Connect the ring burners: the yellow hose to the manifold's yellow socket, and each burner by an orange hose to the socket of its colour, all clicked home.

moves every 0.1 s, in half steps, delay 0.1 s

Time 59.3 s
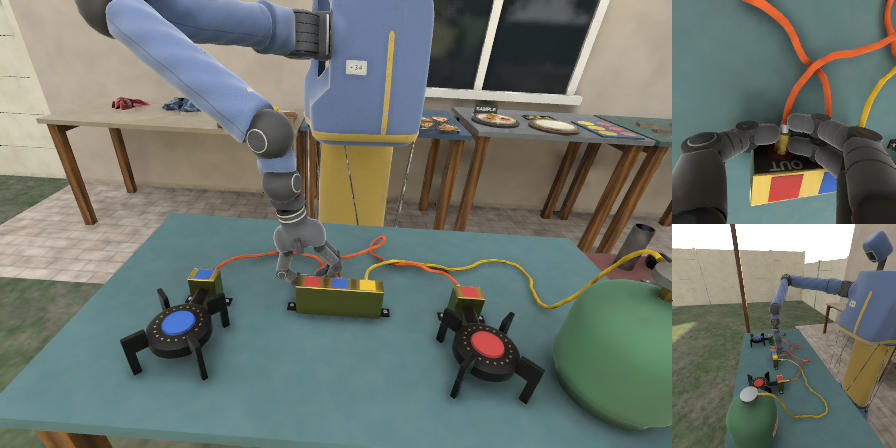C531 R494633404526596503596474504007t500484658i515513660m485515660e391498452

R501496506
hold
R503496505
hold
Rm500480489
R501496504t500515490i500487492m500486492
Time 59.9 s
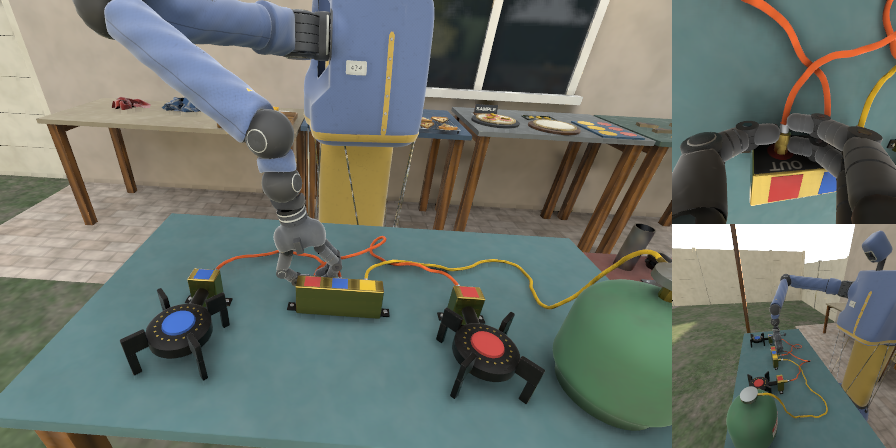C531 R494633404526596503596474504007t500484658i515513660m485515660e390498452

R502496501t500502497i500500497m500498497
Rt500493502i500509500m500507500
Rt500492502i500511500m500508500
Rt500492502m500509501
Rt500496500i500504500m500504500
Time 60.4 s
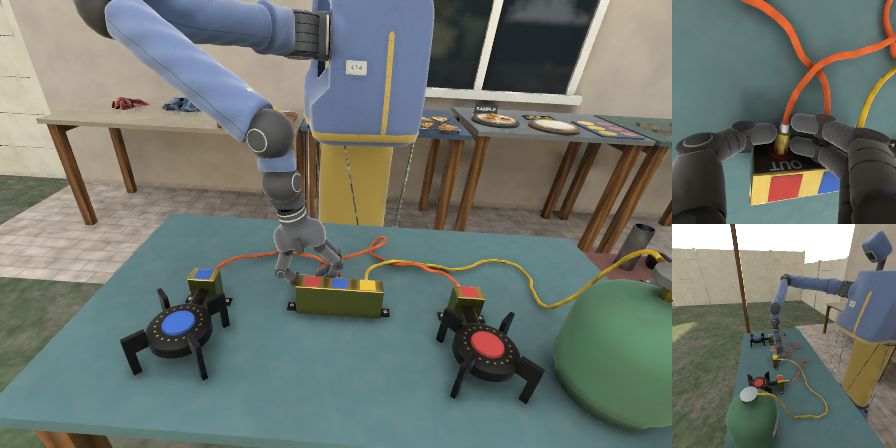C531 R494633404526596503596474504019t500478659i515520660m485520660e391498452

R500494502i500502500m500502500
R500470502t500498499i500502500m500502500
R503438503496500501500
R503406505481502505500t500499500m500501500e480446526
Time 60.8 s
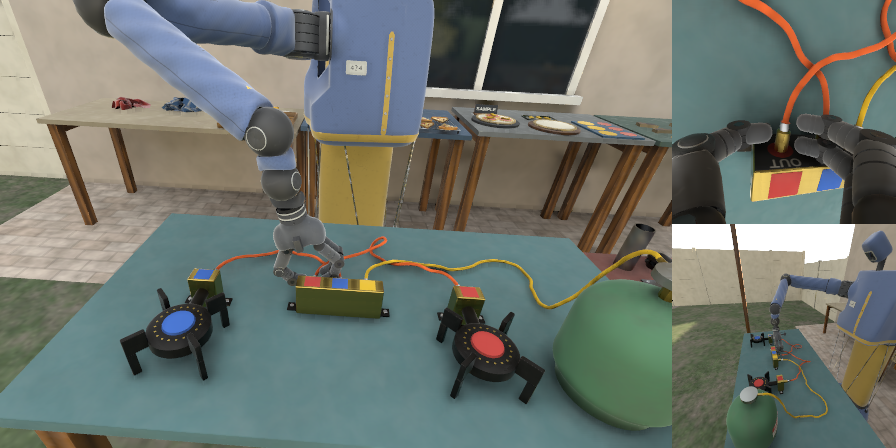C531 R494628404526596502596474504029t500474658i515525660m485525660e389495454

R503384505463506507500t500497500i500504500m500503500e470434538
R504386509447506511500t500490503i500512504m500511504e469440541
R502402510437508514500t500487509i500513509m500513509e481452530
R504412507433508513500t500489510i500511509m500512509e498462515
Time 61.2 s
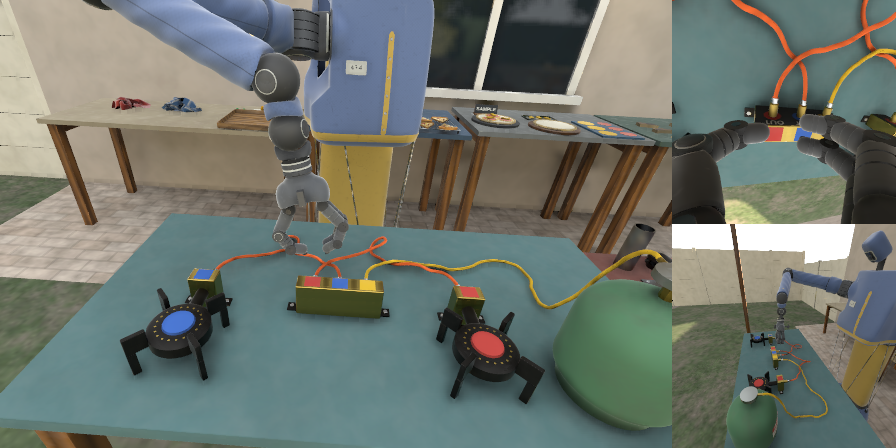C531 R494608404521595477598480507037t500470659i515530661m485529661e384483460

R506410507435508512500t500494506i500506506m500507506e515460500
R506420507447506509500e525464492
R505434505463504507500t500499501i500501501
R503462503481502505500
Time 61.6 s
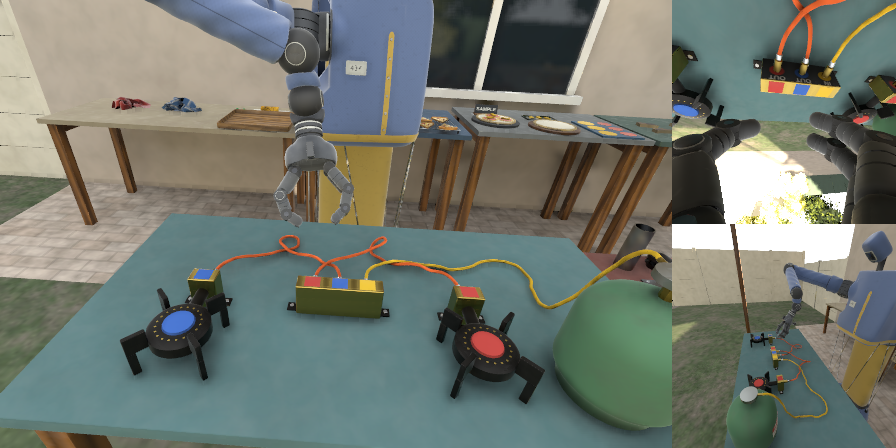C531 R495587405511574434599492508060t500459669i515541670m485542671e389471461

R502484501492502502500
hold
Rt500499500
hold
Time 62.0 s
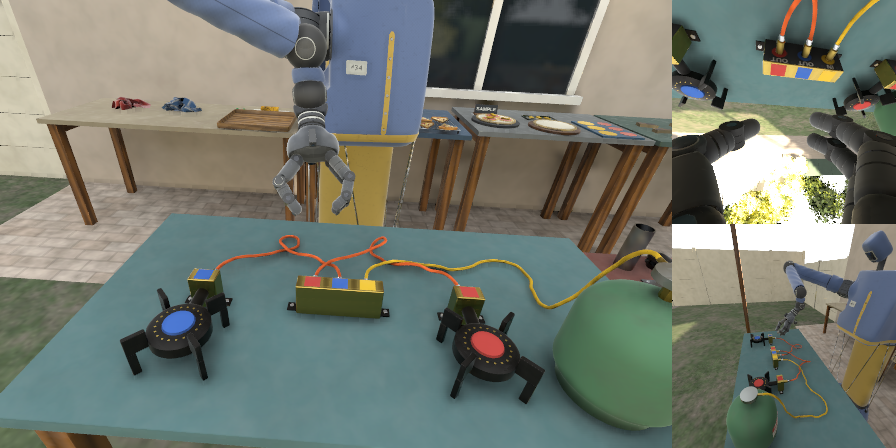C531 R494583405510571430600493507061t500458669i515541671m485542671e390470460

hold
hold
hold
R503498503
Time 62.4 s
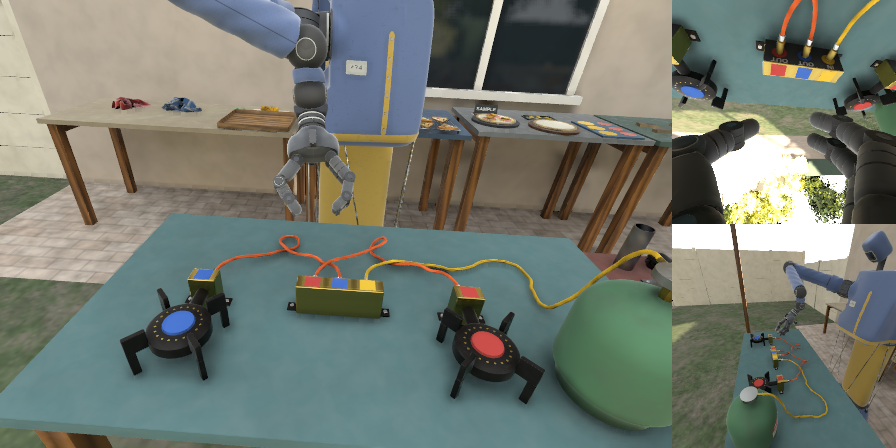C531 R495584405510571430600493507062t500457669i515541671m485542671e390470460

hold
hold
hold
hold
